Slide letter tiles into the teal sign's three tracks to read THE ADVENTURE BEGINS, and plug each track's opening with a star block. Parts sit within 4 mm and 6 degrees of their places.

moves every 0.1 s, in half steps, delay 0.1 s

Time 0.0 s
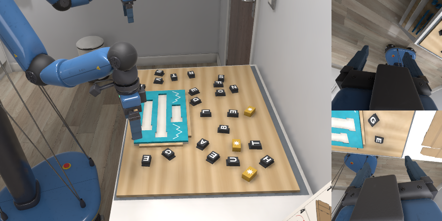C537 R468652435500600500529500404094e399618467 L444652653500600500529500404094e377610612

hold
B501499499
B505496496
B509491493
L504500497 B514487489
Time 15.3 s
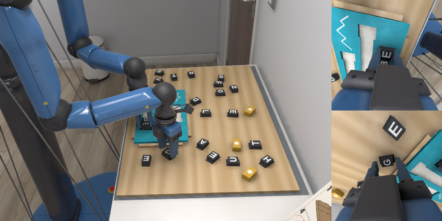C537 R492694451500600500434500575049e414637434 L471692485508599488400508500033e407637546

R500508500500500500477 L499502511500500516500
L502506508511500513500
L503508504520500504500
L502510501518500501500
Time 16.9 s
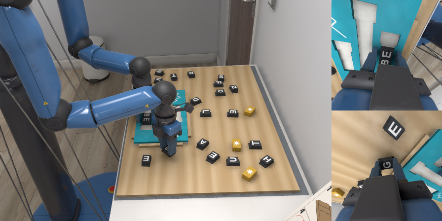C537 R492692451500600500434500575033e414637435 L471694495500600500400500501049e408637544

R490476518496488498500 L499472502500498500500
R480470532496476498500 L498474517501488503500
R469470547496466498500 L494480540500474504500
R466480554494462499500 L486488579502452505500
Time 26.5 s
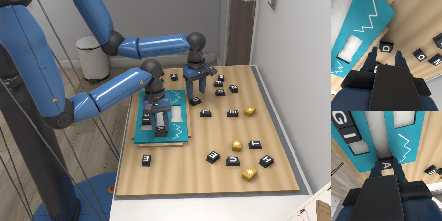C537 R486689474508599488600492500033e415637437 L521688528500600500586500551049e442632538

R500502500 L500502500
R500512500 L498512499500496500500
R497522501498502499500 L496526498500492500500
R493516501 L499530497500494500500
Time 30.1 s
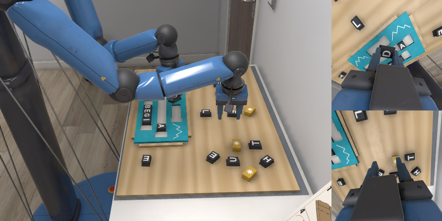C537 R547669465502597523600500493049e464619442 L498668493507599490420500440033e427635534

R599464470510502499500 L445476413503588490500
R575472475508502498500 L454480434500568491500
R550482484505502498500 L469486458501544494500
R523492495 L484494480499522497500
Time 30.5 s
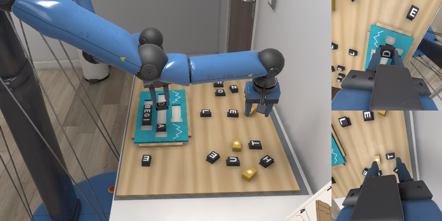C537 R566663459502595530600500492049e484600438 L487663476508599488400507494033e425635531

L494498494498508499500
R501500503
hold
hold
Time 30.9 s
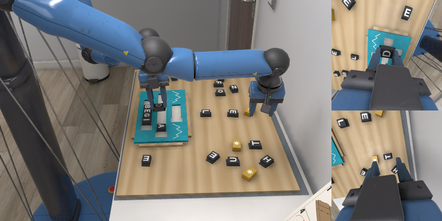C537 R568662459502595530600500491049e488595437 L486663475508599487400508501033e425635530

hold
R500506500e498510499 L500506500e501506498
R500518500e498522499 L500518500e501520498
R500534500e498536499 L500532500e501534498
R500546500e500542500 L500546500e500542500
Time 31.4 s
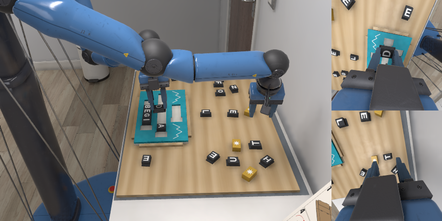C537 R568664459503595530600500491049e488597437 L486665474508599487400508501033e425637530

R500554500e501542498 L500554500e499544502
R500550500e501540498 L500550500e499542502
R500540500e500542500 L500542500e500540500
R500538500e498542499 L500538500e501540498
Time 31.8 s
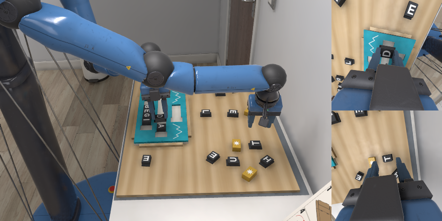C537 R568675459502595530600500491049e488606437 L486676474508599487400508501033e425646530

R500540500e498542499 L500540500e501540498
R500542500e500542500 L500542500e501542498
R500536500e498546499 L500538500e501542498
R500526500e496546498 L500526500e505538496
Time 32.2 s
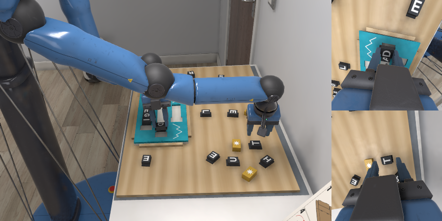C537 R568684459503595530600500491049e488616437 L486685474508599487400508501033e425656530

R500512500 L498510499
L497502501
hold
hold
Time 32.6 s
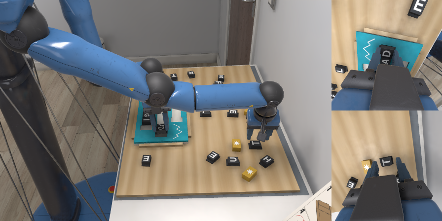C537 R569688459503595530600500491049e488621437 L486688474508599487400508501033e425661530

L500500500
R500502500
R497514501500498500500
R495526502501496498500
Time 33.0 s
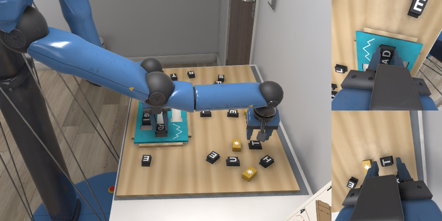C537 R569688459503595530600500491049e488621437 L486688474508599487400508501033e425661530

R495530502
R497530501
R500520500
R500508500
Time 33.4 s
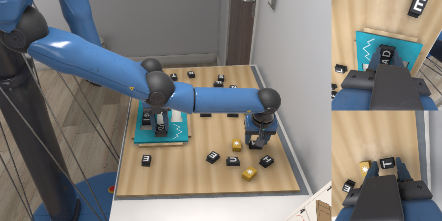C537 R568694459503595531600499493049e488620438 L486688474508599487400508501033e425661530

R500502500
hold
R498500499
R498500499500500500476
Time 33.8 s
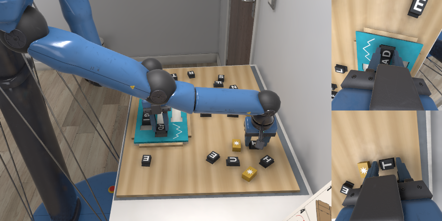C537 R568695459503595531600499493049e489619438 L486688474508599487400508501033e425661530

hold
hold
hold
hold
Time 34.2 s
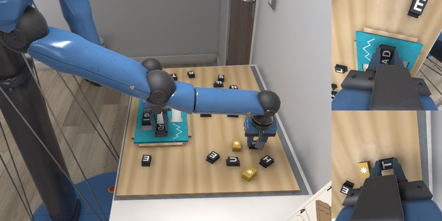C537 R568695459503595531600499493033e489620437 L486688474508599487400508501033e425661530

hold
R500500500500500500492
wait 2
R500498500 L500496500
R500486500e504480500 L500486500e501486498
R499470502e504462500 L500470500e501468498
R499454502500500500500e502456501 L500456500e501456498
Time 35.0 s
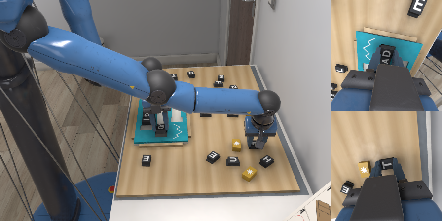C537 R568695459502595531600500493033e489618437 L486687474508599487400508501033e425660530

R497446501e496462500 L497448501e504456497
R498446499e496462498 L497446501e504456497
R498452499e498460499 L500450500e504456497
R500456500e500456500 L501456498e504456497
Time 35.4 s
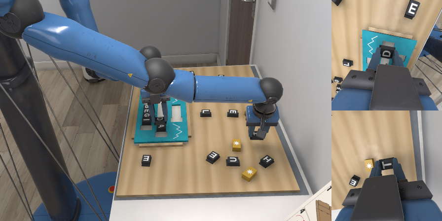C537 R568683459502595531600500493033e489609438 L486676475508599487400508501033e425650530

R500458500e502456501 L500460500e501458498
R500462500e503454499 L500464500e499460502
R500474500e507452499 L500476500e496464503
hold
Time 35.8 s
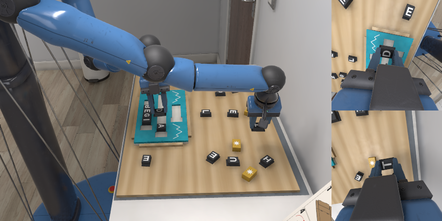C537 R568674459502595531600500493033e489600437 L486667474508599487400508501033e426641530

L499498502
R500500500
L500498500
hold
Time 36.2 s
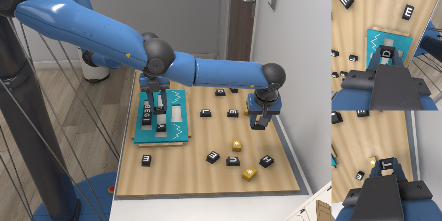C537 R568673459502595531600500493033e489597438 L486666475508599487400508501033e425638530

R496498500499502502500 L498500499
R485498494498512504500 L498508499
R472498489494526506500 L500518500
R454496484491540511500 L500528500
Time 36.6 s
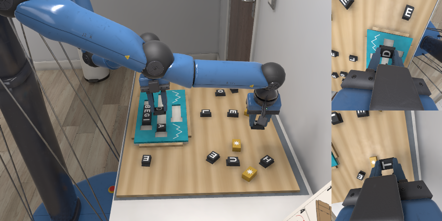C537 R567673459502595530599501489033e487600437 L486667474508599487400508501033e425638530

R443494480491548513500 L500534500
R433496477488556514500 L497540501
R423496474485566515500 L497548501
R418496471483574514500 L500554500
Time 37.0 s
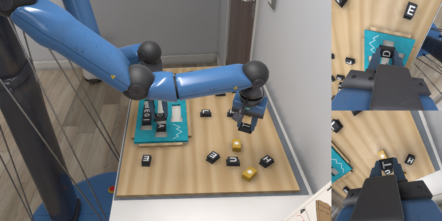C537 R555672454504598522589507455033e473616437 L486674474508599487400508501033e423639532

R416494470485576510500 L500552500
R423494474486568508500 L500546500
R446498482490548506500 L500532500500500500500
R472500489494528503500 L500518500
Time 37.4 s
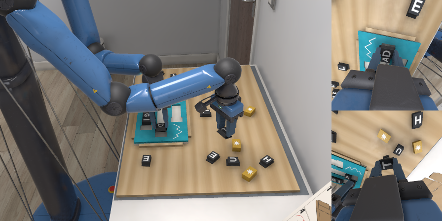C537 R538671448505600508552505415033e457628437 L486686474508599488400508501033e421639533

R489500496
R498500499499504502500
hold
hold
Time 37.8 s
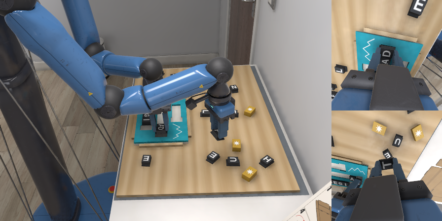C537 R534671447504600505541503409033e454630437 L486688474508599488400508501033e421639533

hold
hold
R497498501
L500498500
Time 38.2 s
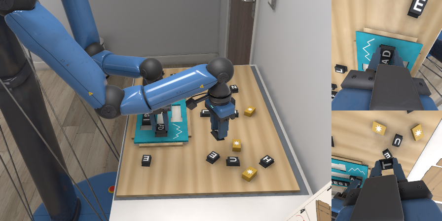C537 R534671446504600505541503409033e454630437 L486688474508599488400508501033e421639533

hold
hold
L499512502
L500524504500498500500
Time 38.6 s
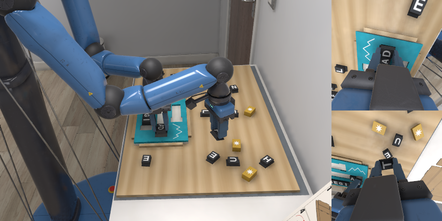C537 R534671447504600505541503409033e454630437 L486688474508599487400508501033e421639533

L494518503
L489506503
R500498500 L493500508501500507500
L498502512502500517500
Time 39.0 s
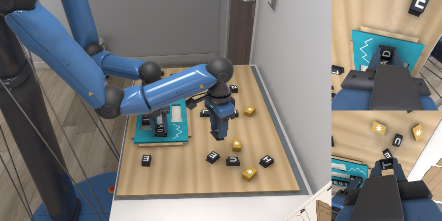C537 R534671447504600505541503409033e454630437 L485692475508599487400508500033e420640535

L502504508511500513500
L504506502518500505500
L503512499518500501500
L502514501512500500500
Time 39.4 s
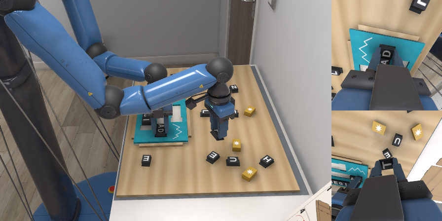C537 R533670446504600505541503409033e454630437 L485692476500600496400500500033e424639531

L501508514
L500500530502500501500
L500500541
L501500539502500501516
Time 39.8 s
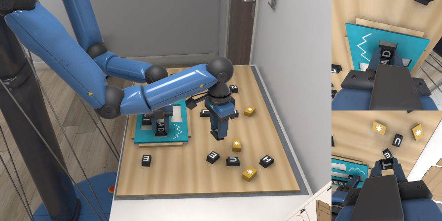C537 R534671447504600505541503409033e454630437 L485694480500600500400500500033e424639531

L500500525
L499500511
hold
L500498500
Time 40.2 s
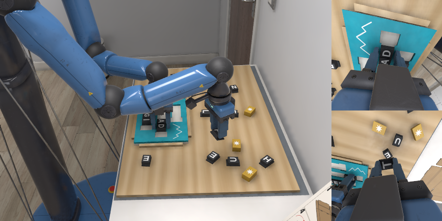C537 R534671447504600505541503409033e454630437 L485694485500600500400500500049e422639533

L500494500
R499500502500502500500 L500490500
R493502508498510499500 L500480500
R488506518496522500500 L499472502
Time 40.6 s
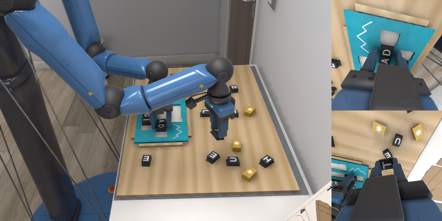C537 R533671447504600505539503408033e454630437 L485692485499600500400499500049e423639533

R475512537491542500500 L499474515
R465516551489560499500 L498482538500502500500
R459520557488568498500 L495492575500506500500
R460520560487568495500 L493498608500508500500
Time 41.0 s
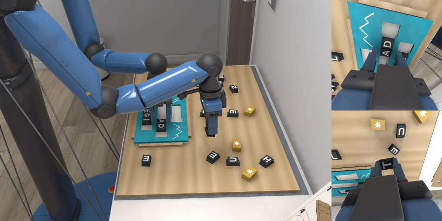C537 R527674455505600496504496400033e449632441 L485687490500600500400500501049e421639535

R460518560486568492500 L491500620500508500500
R461520558487570491500 L490500622501510498500
R460520556489570487500 L492500621501510498500
R460520556490568485500 L493500620502508501500
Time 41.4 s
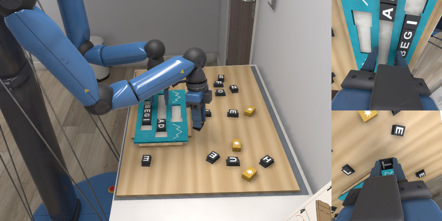C537 R519678468506598483453487412033e444633447 L483687517500600499400500508049e410640542

R459520557488568484500 L493500620502508501500
R461520558489568483500 L492500621503510499500
R461518558488568480500 L492500621503510499500
R461514558489566478500 L492500621503508499500
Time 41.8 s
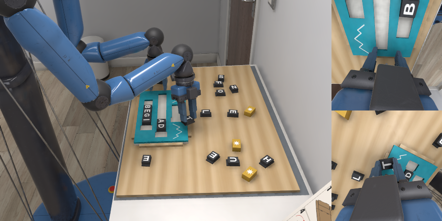C537 R510683481506595471415490448033e440633453 L482687543500600499401500515049e403640542

R462514557488564475500 L493500620503508499500
R464514553490560476500 L494500611502508501500
R473516540494544481500 L496504582502506501500
R485514524496526486500 L499508552503504499500
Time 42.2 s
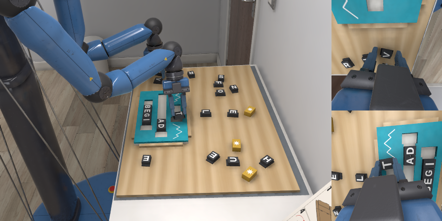C537 R502686493507591460400504492033e440632460 L480687568500600499402500521049e405640540

R492508510498512495500 L501506523
hold
L500500500
hold
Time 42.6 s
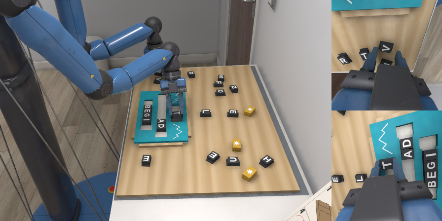C537 R500688495507590458400508500033e440631463 L480689572500600500402500522049e407640540

hold
hold
hold
R500500500 L500500500
hold
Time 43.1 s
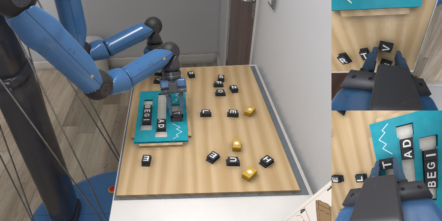C537 R500688495507591458400508500033e440631463 L480689572500600500402500522049e407640540

hold
R500512500500502500500 L503514499500504500500
R499524502 L504528497499506502500
R492518502 L504530497
R489506503499500502500 L501528498500502500500
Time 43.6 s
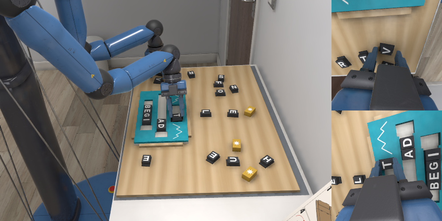C537 R500691495507590458400508501033e440630463 L480693572499600500403499525049e408640540

R494500506500500509500 L500518500
R499502511501500514500 L498508499501500498477
R502504508509500512500
R503506504518500505500 L499502502
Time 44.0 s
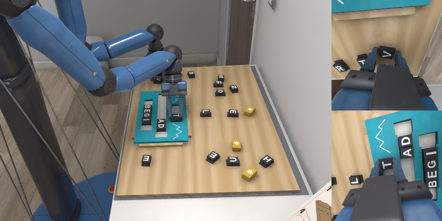C537 R500691496501591458400501501033e442629465 L481696572500600500403500525049e407640540

R503510499518500501500
R502512501512500500500
R500508516505500498500
R501502532503500499500
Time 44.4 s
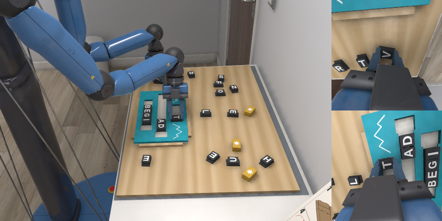C537 R500693496499595467400500501033e442631462 L480696572500600500403500525033e407640540

R501502539503500499500 L500498500
R501502539503500499516 L500494500499500502490
R500502525 L500484500
R500500512 L500474500
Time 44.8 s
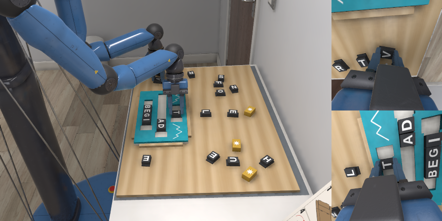C537 R500693504500595469400500501033e444628466 L480695572499600500403499525033e407640540

L500480500
hold
R498496499
R500492500 L500496496
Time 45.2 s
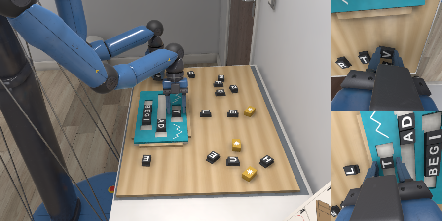C537 R500693505500595469400500501049e444628467 L481692572499600500403499525033e408640540

R500480500 L502476480
R502470496 L503460458499498497500
R508472482503494504500 L504466418496494498500
R519478462506486506500 L506484382495490497500
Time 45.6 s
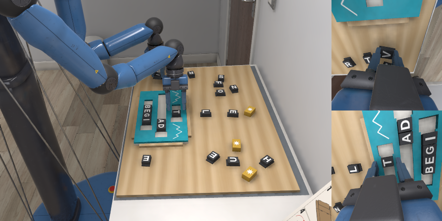C537 R500689504500595469400500500049e444628466 L481687565501600500403501524033e406640540

R536488426511472509500 L505494366493490496500
R551498395515460510500 L506498361492490498500
R558504381518454510500 L509500363492490498500
R559504380518454508500 L509500363492490498500
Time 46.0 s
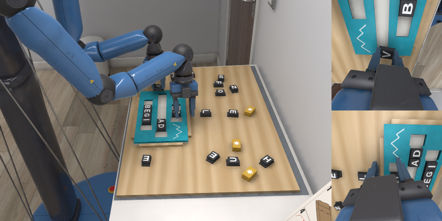C537 R509687487500598479403494476049e443631457 L482685536502600497401503516033e402640542

R558502381517454507500 L508500365493490496500
R559500384516452504500 L508500365493492496500
R557500388517454502500 L506498364492492498500
R552502394515456501500 L506498364492490498500
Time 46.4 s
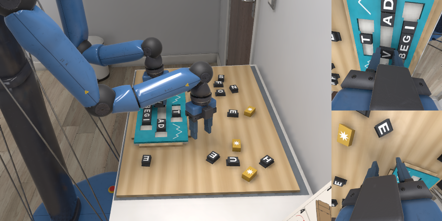C537 R522687461500600493418496443049e445633445 L484685507505600493401506509033e408640543

R540506419511468501500 L507504367492490498500
R524510452504480500500 L508508377492490498500
R512506479501490498500 L505514407
L503518445496496500500
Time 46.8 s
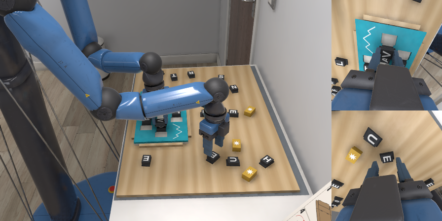C537 R530689445500600500431500427049e450631438 L486687479508599489400508502033e418640537

L501512473
hold
hold
hold
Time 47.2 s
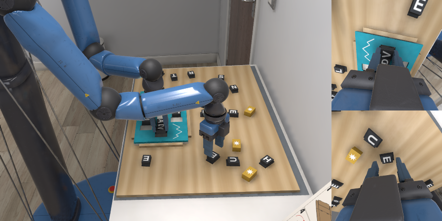C537 R530689446500600500432500427049e450631438 L486689474508599488400508500033e421639533

R498514499 L502512501
R497528501502502501500 L502524501
R497532501 L495518502
R500528500 L489506503
